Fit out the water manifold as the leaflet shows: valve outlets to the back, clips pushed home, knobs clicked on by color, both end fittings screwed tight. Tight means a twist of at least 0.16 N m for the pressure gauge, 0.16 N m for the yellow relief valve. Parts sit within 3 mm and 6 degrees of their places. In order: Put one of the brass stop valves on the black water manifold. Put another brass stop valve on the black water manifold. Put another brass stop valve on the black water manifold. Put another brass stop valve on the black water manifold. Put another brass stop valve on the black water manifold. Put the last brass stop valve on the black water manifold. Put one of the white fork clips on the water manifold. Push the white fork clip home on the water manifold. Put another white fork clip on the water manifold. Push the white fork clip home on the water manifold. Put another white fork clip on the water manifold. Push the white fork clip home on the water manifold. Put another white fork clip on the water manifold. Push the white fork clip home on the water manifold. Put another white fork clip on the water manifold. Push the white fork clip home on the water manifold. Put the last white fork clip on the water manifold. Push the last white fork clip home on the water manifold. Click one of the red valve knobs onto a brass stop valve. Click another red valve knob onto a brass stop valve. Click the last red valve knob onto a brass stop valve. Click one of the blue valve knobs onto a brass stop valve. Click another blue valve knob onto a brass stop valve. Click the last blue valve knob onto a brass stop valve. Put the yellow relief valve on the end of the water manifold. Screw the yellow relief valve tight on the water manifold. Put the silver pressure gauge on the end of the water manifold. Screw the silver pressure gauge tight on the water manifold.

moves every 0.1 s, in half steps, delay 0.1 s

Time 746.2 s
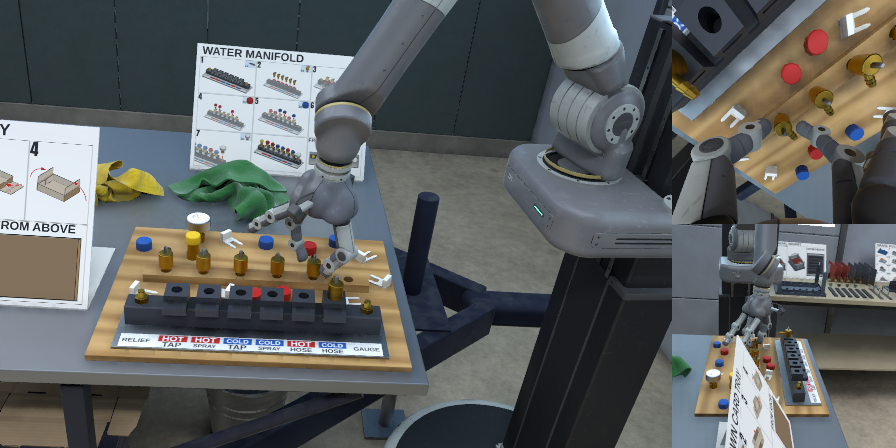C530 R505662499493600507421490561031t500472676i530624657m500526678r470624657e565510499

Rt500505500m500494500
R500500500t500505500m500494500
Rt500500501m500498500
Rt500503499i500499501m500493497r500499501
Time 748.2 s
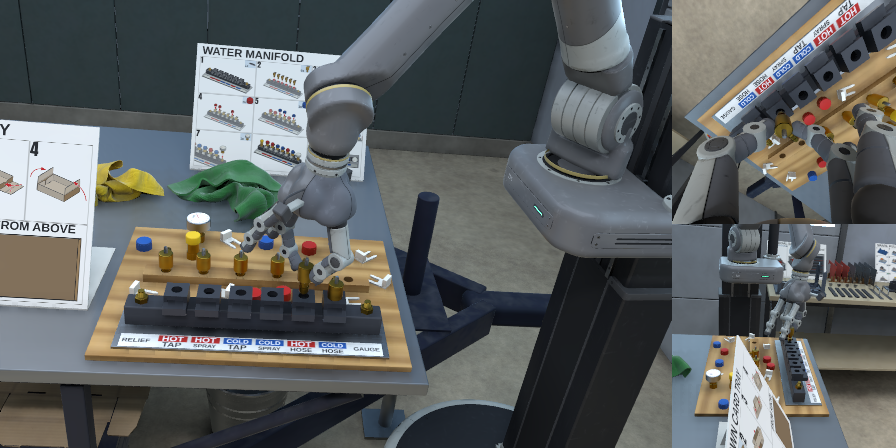C530 R501644467493599507421490561019t500477676i530598676m500519678r470598676e574508489

hold
R500500500
R500504500502500499500
R500508500502502496500
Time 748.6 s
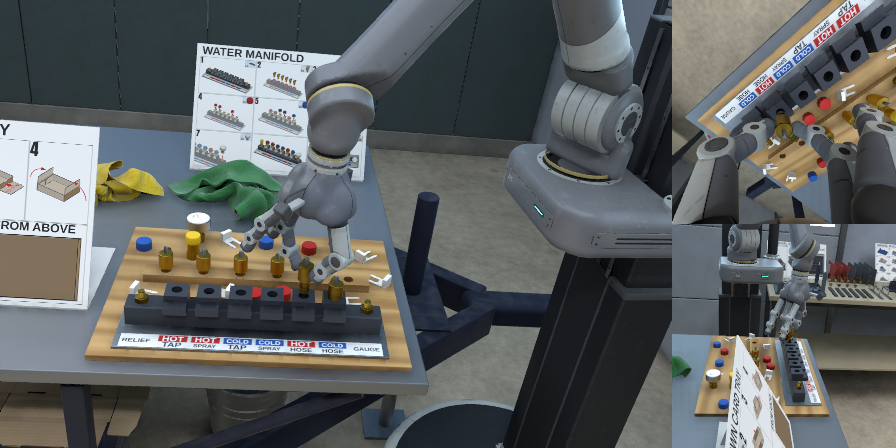C530 R501644467492599507421490561019t500477676i530598676m500519678r470598676e574508489

R500510500
R498510501500500500500
R500510500
R500510500
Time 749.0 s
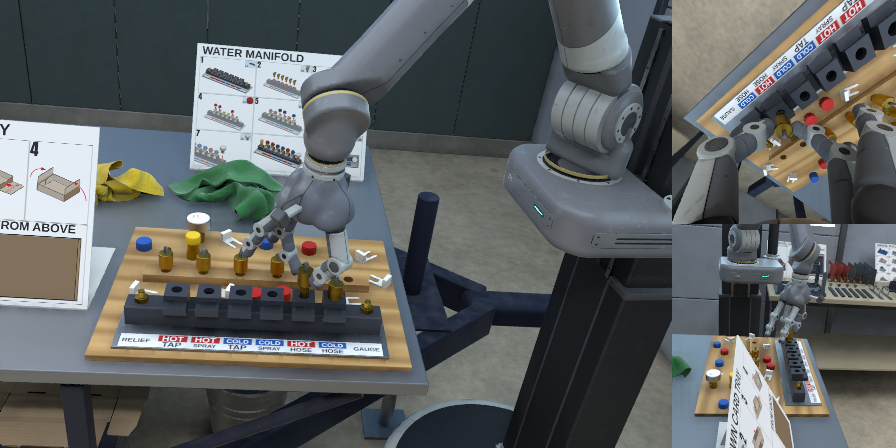C530 R501647468494600507422491561019t500477676i530598676m500519678r470598676e572509488

R500510500
R500510500
R500510500
R500510500
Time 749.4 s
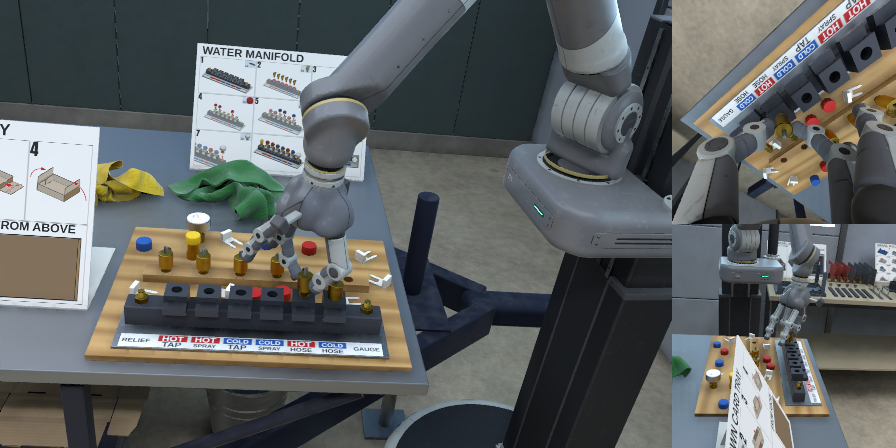C530 R501649467494600507422491561019t500477676i530598676m500519678r470598676e571510487

R500510500
R501510502t500511496i500501499m500485494r500501499
R501510502t500505499m500493498
R500506500t500499500i500500501m500501500r500500501
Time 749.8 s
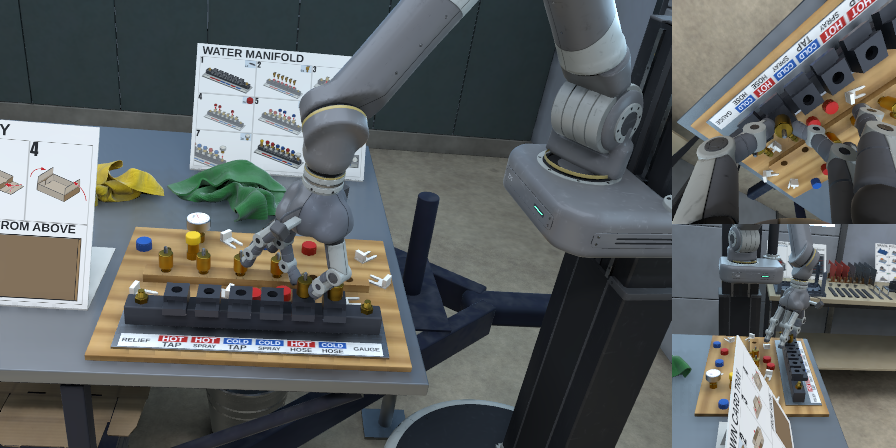C530 R501652468494600507422491561019t500477676i530598675m500519678r470598675e570511486

R500502500t500498500i500500501m500502500r500500501
R500500500t500497500i500499501m500503500r500499501
Rt500497500i500501499m500503500r500501499
Rt500497500i500502498r500502498
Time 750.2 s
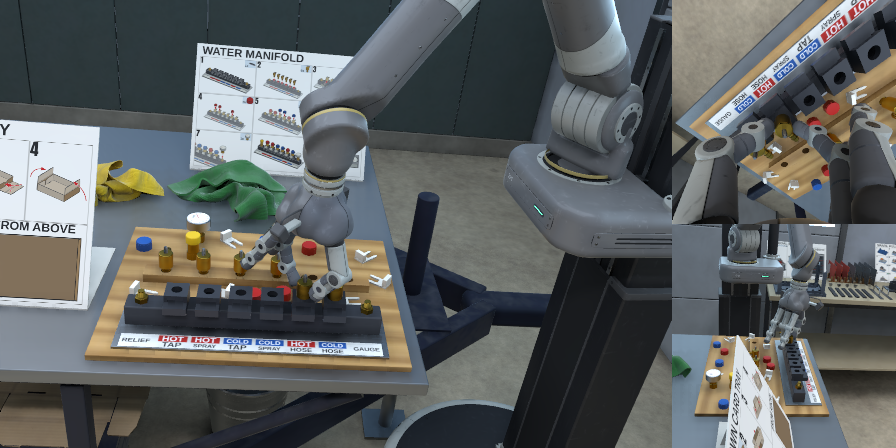C530 R501652467494600507422491561025t500474676i530596677m500522678r470596677e569511486

Rt500499500i500516490m500503500r500516490
R500488500i500520487r500520487
R500472500t500499500i500520487r500520487
R494450512t500498500i500519486m500503500r500519486
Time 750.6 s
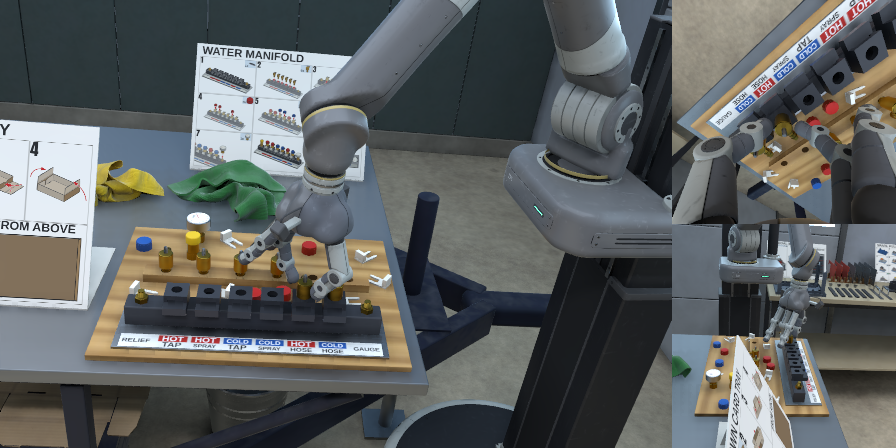C530 R501650467494600507422491561030t500472676i530606672m500525678r470606672e570511486

R488432530i500516487r500516487
R476444560500500500500i500511491r500511491
R467476587i500508493r500508493
R460520601498500501500i500505496r500505496
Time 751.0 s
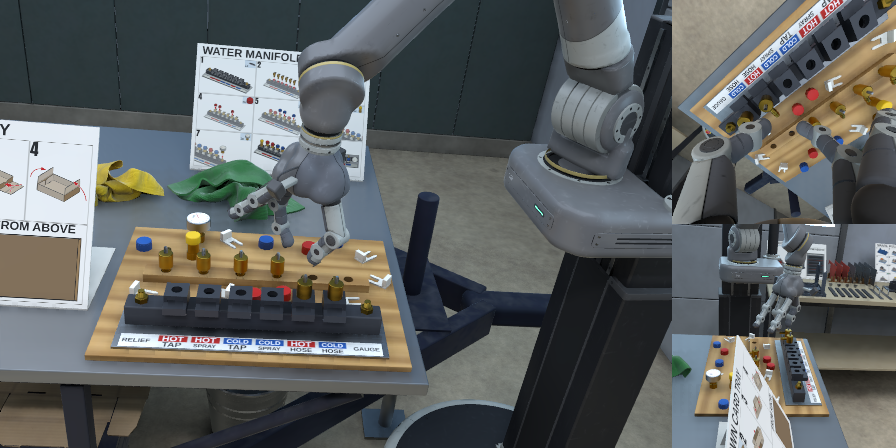C530 R497639477493599507421490561034t500471676i530621661m500528678r470621661e574506492

R460556601
R470560581
R480548552500500503500
R490526526
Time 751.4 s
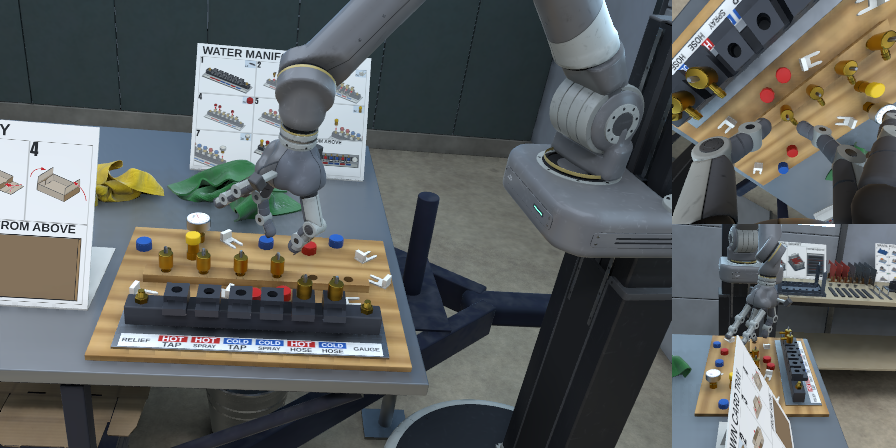C530 R490649496493600506421491561034t500471676i530624657m500528678r470624657e565510499

R497510510
hold
hold
R500508497
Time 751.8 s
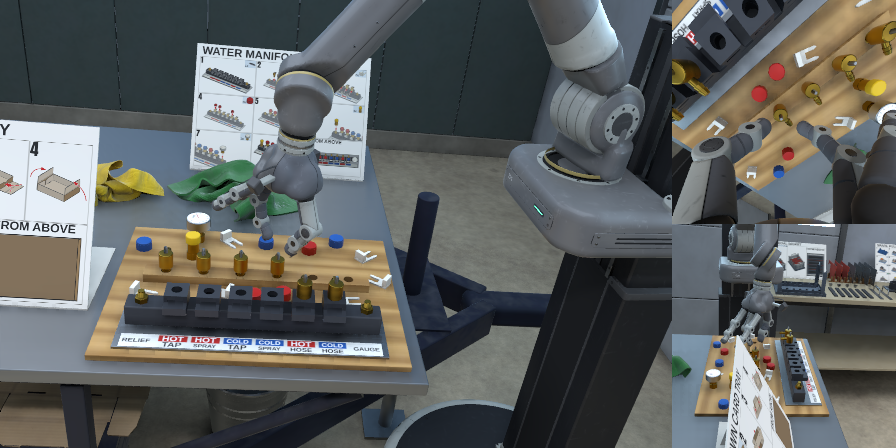C530 R489651498492599506422490561034t500471676i530624657m500528678r470624657e563511500

R500518497
R500534497
R500544500
R500540500
